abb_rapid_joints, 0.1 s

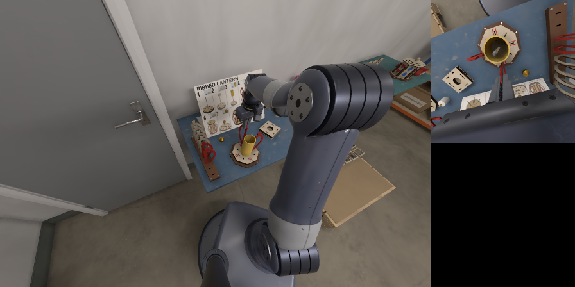R joints -25 35 80 0 66 160, 489 203 183, -1 0 -100, -71 71 0, 4. Torso joints 503. Base. Camera 8 179 716, 52 19 -83, 35 -94 0
MoveAbsJ [-25.2,34.7,79.9,0.0,65.8,160.3], vmax, fine, tool0;
g_MoveTo 3.5;
Set_torso [503.3];
Set_base [0.0,0.0,0.0];

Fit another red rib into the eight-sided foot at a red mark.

MoveAbsJ [-25.2,34.6,80.5,0.0,65.4,160.3], vmax, fine, tool0;
g_MoveTo 0.0;
Set_base [0.0,-0.1,0.0];
